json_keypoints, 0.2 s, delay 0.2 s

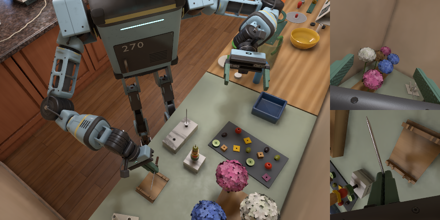R 565 -106 90, 33 47 -82, -14 -83 -54, 3. L 519 241 413, 88 -46 -7, -45 -89 9, 110. Base. Camera 941 -108 972, -59 11 -80, 28 96 -7
{"right": {"points": [526.2, -162.5, 188.5, 566.8, -96.1, 96.4, 563.5, -115.1, 84.2]}, "left": {"points": [412.5, 296.3, 421.0, 489.1, 183.4, 418.9, 548.3, 298.5, 407.4]}, "base": [0.0, 0.0, 0.000]}

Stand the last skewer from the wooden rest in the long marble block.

{"right": {"points": [493.4, -163.2, 183.0, 539.3, -84.4, 104.5, 542.0, -100.3, 92.6]}, "left": {"points": [412.3, 296.4, 421.1, 488.9, 183.5, 419.0, 548.0, 298.8, 407.4]}, "base": [-0.2, -0.2, 0.000]}
